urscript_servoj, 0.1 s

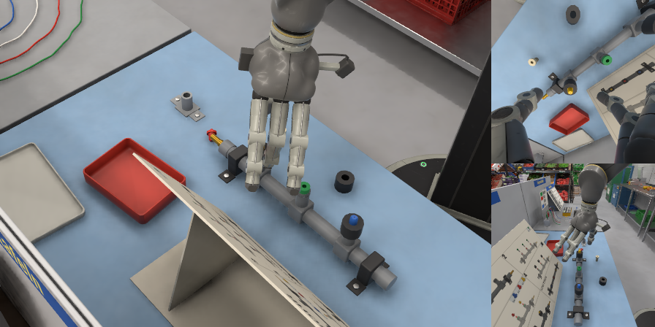R joints 43 41 8 90 -21 48 -71, 564 -395 140, 10 -8 -99, 89 45 5, 101, tips 0 -68 176, 30 125 157, 0 56 178, -30 125 156. Torso joints 855. Camera 1212 -143 865, -60 -27 -76, -43 90 3
servoj([0.7570, 0.7237, 0.1321, 1.5774, -0.3602, 0.8385, -1.2424])
rq_move(86)
set_thumb([0.000, -0.068, 0.176])
set_index([0.030, 0.125, 0.157])
set_middle([0.000, 0.056, 0.178])
set_ring([-0.030, 0.125, 0.156])
set_torso([0.855])

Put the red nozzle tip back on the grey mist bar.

servoj([0.6916, 0.7372, 0.0220, 1.5808, -0.3381, 0.7847, -0.9904])
rq_move(116)
set_thumb([0.000, -0.059, 0.176])
set_index([0.030, 0.124, 0.157])
set_middle([0.000, 0.044, 0.178])
set_ring([-0.030, 0.125, 0.157])
